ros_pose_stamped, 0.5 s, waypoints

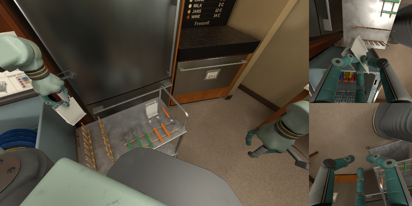R 402 -289 441, 0 0 -100, 0 100 0, 34, tips 0 -25 146, 22 12 146, -21 12 147. L 289 527 521, 0 -2 -100, -10 -99 2, 2, tips 0 8 146, 8 -6 144, -7 -5 144. Base. Head 20 48. Camera 98 28 916, 63 23 -74, 34 -94 0
right_pose: {position: {x: 0.4018, y: -0.2887, z: 0.4406}, orientation: {x: -0.002, y: 1.000, z: 0.001, w: 0.001}}
right_gripper: {position: 0.0337}
right_thumb: {thumb_x: 0.0000, thumb_y: -0.0252, thumb_z: 0.1464}
right_index: {index_x: 0.0216, index_y: 0.0124, index_z: 0.1464}
right_middle: {middle_x: -0.0213, middle_y: 0.0121, middle_z: 0.1469}
left_pose: {position: {x: 0.2894, y: 0.5268, z: 0.5215}, orientation: {x: 0.999, y: -0.052, z: 0.002, w: 0.008}}
left_gripper: {position: 0.0020}
left_thumb: {thumb_x: 0.0000, thumb_y: 0.0078, thumb_z: 0.1460}
left_index: {index_x: 0.0085, index_y: -0.0057, index_z: 0.1442}
left_middle: {middle_x: -0.0072, middle_y: -0.0055, middle_z: 0.1445}
base: {forward: 0.0000, left: 0.0000, turn_left: 0.000}
head: {pan: 0.349, tilt: 0.836}

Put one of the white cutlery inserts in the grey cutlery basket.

right_pose: {position: {x: 0.4018, y: -0.2886, z: 0.4406}, orientation: {x: -0.002, y: 1.000, z: 0.002, w: 0.001}}
right_gripper: {position: 0.0342}
right_index: {index_x: 0.0217, index_y: 0.0127, index_z: 0.1470}
right_middle: {middle_x: -0.0217, middle_y: 0.0122, middle_z: 0.1470}
left_pose: {position: {x: 0.1503, y: 0.6504, z: 0.5289}, orientation: {x: 0.964, y: 0.265, z: 0.004, w: 0.012}}
left_gripper: {position: 0.0000}
left_thumb: {thumb_x: 0.0000, thumb_y: -0.0081, thumb_z: 0.1361}
left_index: {index_x: 0.0072, index_y: 0.0043, index_z: 0.1405}
left_middle: {middle_x: -0.0041, middle_y: 0.0064, middle_z: 0.1395}
base: {forward: -0.0001, left: 0.0001, turn_left: 0.000}
